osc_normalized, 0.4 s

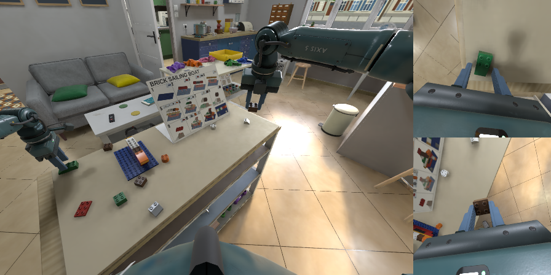R 594 -167 251, 21 -4 -98, -24 -97 -1, 30. L 498 565 51, 1 0 -100, -85 -53 0, 45. Base. Head 0 40. Camera 114 0 505, 76 0 -64, 0 -100 0

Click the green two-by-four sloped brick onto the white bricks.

[0.000, 0.000, 0.000, 0.000, 0.000, 0.000, 1.00, 0.006, -0.001, -0.100, 0.000, 0.007, -0.012, 0.87, 0.000, 0.000, 0.000, 0.000, 0.000]
